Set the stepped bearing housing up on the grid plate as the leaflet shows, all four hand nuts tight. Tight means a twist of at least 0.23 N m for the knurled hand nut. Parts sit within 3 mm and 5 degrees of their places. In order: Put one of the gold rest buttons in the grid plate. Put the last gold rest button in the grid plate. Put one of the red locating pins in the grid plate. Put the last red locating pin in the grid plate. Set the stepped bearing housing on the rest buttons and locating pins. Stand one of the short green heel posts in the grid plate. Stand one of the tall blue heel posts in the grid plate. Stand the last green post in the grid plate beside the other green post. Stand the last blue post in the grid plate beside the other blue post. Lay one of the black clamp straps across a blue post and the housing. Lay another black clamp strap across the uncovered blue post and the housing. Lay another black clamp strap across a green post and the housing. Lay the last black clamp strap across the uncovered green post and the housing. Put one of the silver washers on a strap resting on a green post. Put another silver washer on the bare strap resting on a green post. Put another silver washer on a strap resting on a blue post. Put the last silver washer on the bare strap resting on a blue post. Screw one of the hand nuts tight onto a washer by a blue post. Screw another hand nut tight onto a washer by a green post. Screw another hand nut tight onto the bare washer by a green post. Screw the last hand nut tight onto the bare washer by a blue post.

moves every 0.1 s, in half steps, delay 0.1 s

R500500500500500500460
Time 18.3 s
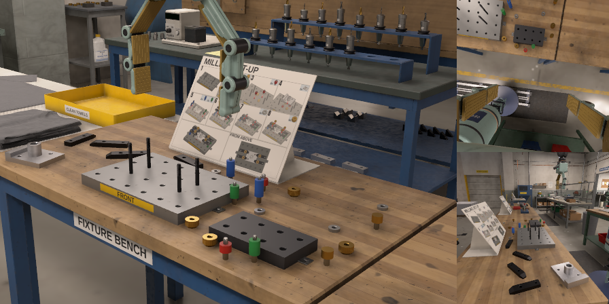C518 R483552476500600500574500433176e383405464

R500498500500500500460
R502494500500500500460
R511502507500500500460
R523518516500500500460
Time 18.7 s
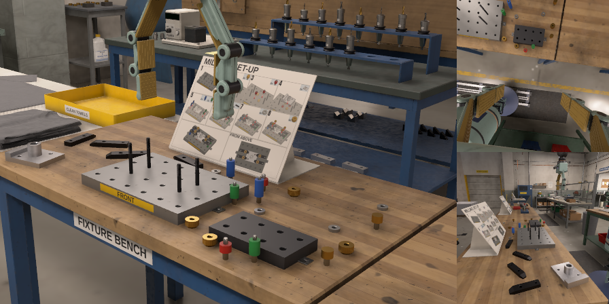C518 R483552476500600500574500433145e383405464

R543540527500500500460
R559554537500500500460
R568564543500500500460
R571568547500500498460
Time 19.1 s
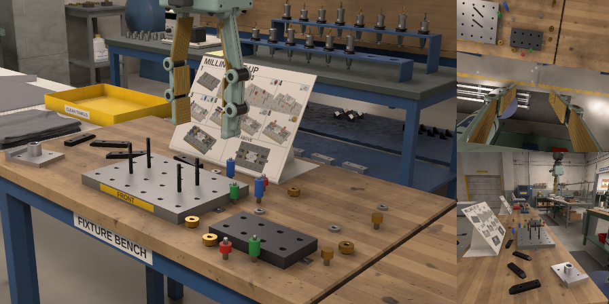C518 R493561482499600500574500433087e394410467

R571566546501500496462
R573566546
R575568546
R573568546
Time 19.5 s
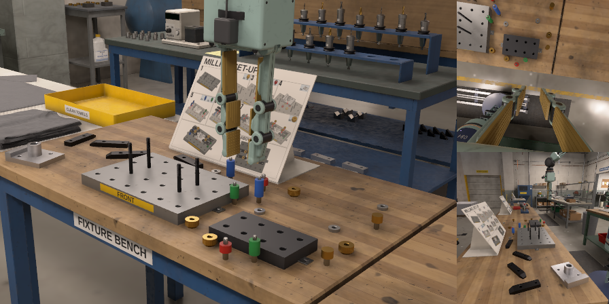C518 R508575492498600499574501433042e413420473

R573568548
R573568548
R573570546
R574572544
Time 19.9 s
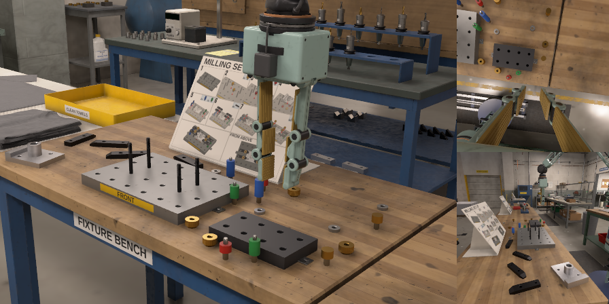C518 R524589502498600499574501433042e431433480

R572572544
R570574545
R564576542
R559576537
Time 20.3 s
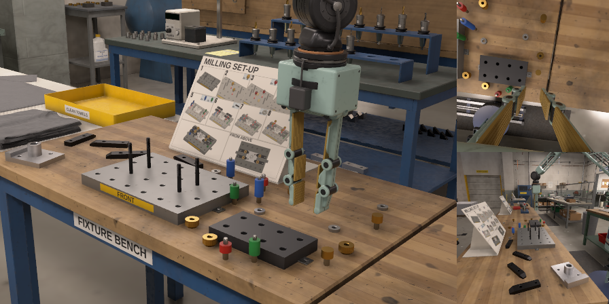C518 R537603510498600499574501433042e446449487

R548570530
R534560520
R518546512
R507532504
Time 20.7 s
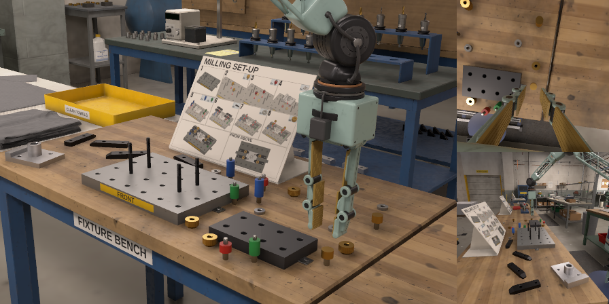C518 R548619516498600499574501433042e457464492

R502516500
hold
hold
hold
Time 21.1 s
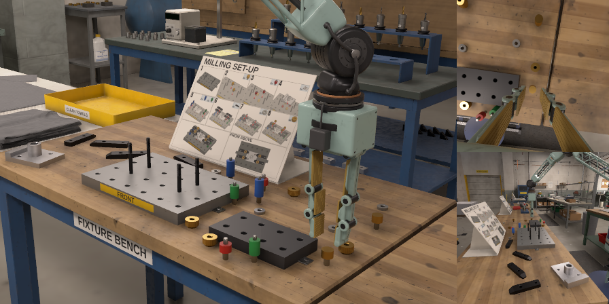C518 R548623516500600500574500433042e459466492

hold
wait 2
R500510502
R500520502
R500534502
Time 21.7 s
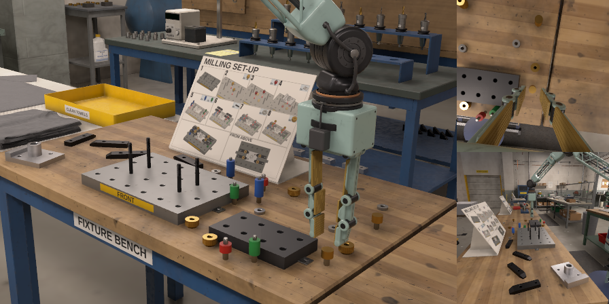C518 R548623517500600500574500433042e458466492

R500536502
R501530502
R500518500
R500508500
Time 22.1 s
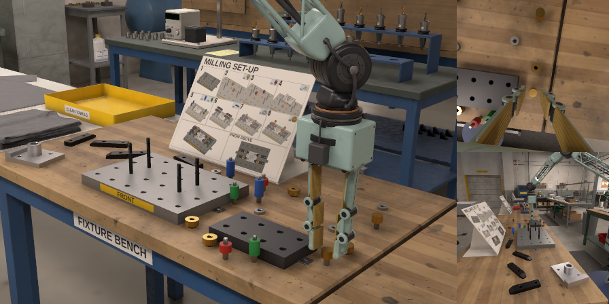C518 R548630517500600500574500433042e461470493

hold
R500500500
R500500500500500500460
R500500500500500500460
R500500500500500500460
hold
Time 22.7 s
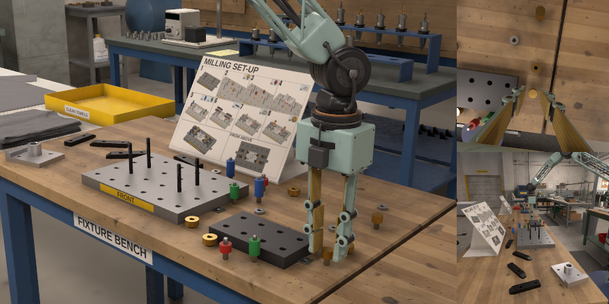C518 R548631517500600500574500433042e461470493

hold
R500500500500500500467
hold
hold
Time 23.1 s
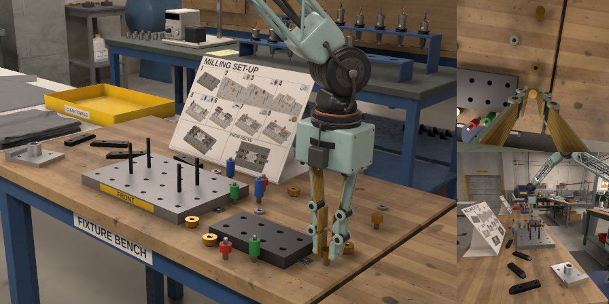C518 R548631517500600500574500433023e461470493

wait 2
R500488500
R498470501
R489442510
R479422520
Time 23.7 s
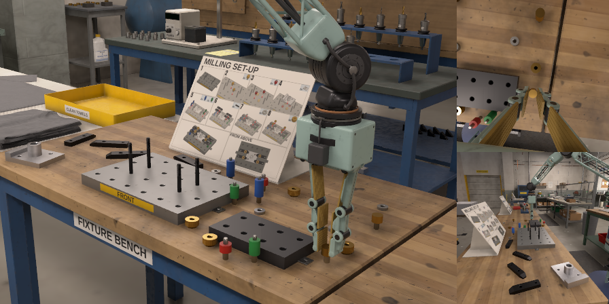C518 R548628517501600500574499433022e460468493

R461416536500500502500
R447424551
R433442565
R426454571
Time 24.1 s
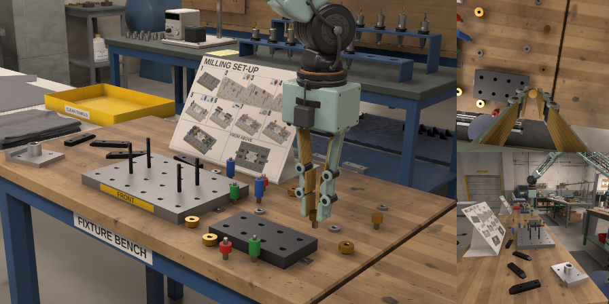C518 R541612524502600500574499433022e450456496

R421468574
R419474575
R418482577
R420488578
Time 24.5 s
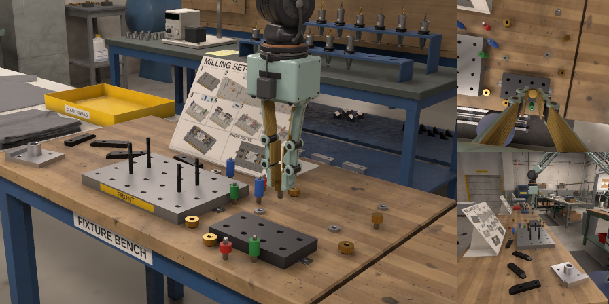C518 R524604540502600500574498433022e438446504

R418494577
R418496577
R418498577
R418500577
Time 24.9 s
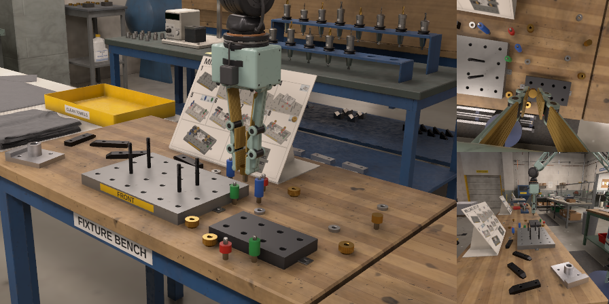C518 R507602556501600499574499433022e428441513

R418500577
R418500577
R420500578
R420500578
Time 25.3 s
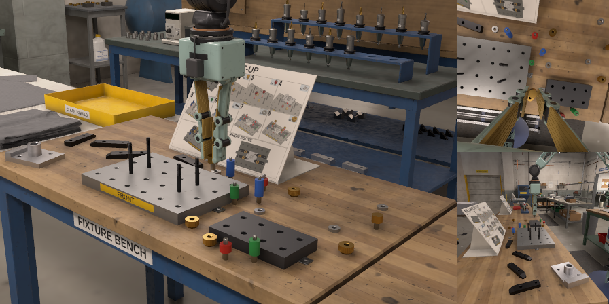C518 R490602573501600499574499433022e418438522

R418500577
R420500578
R426506571
R434516563
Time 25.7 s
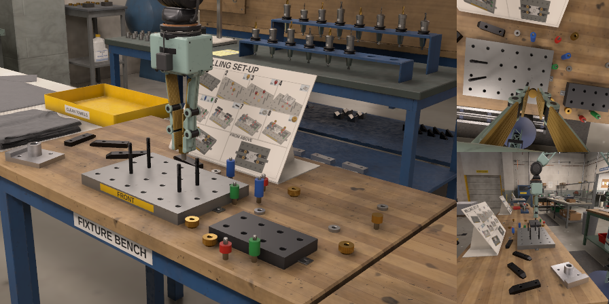C518 R473602590501600499574498433022e409437531

R448544547
R464568533
R483578519
R492566508
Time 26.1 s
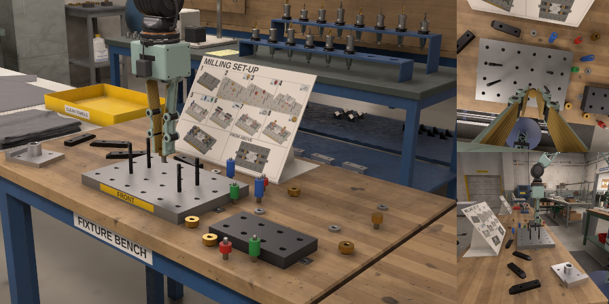C518 R462610600501600499574499433022e406441541

R498546501
R500528500
R500512498
hold
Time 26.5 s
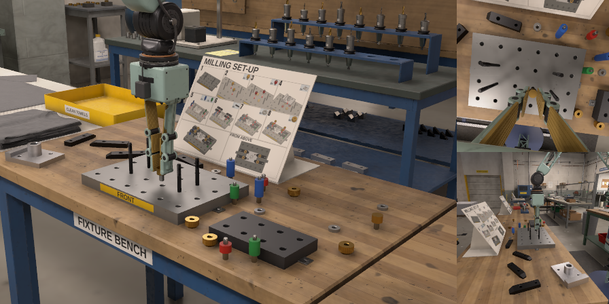C518 R460621602500600500574500433022e409447545

hold
hold
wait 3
R501506502
R501514504
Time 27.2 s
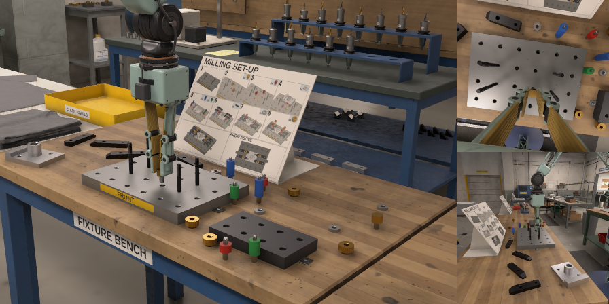C518 R461622601500600500574500433022e409447545

R501524502
R500526500
R500524500
R500522500
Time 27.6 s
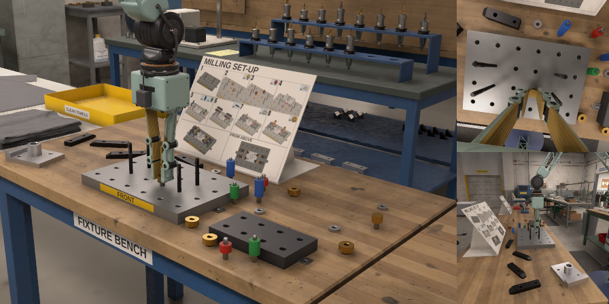C518 R461626602500600500574500433022e411450547

R500512500
hold
hold
R500504500500500500512
hold
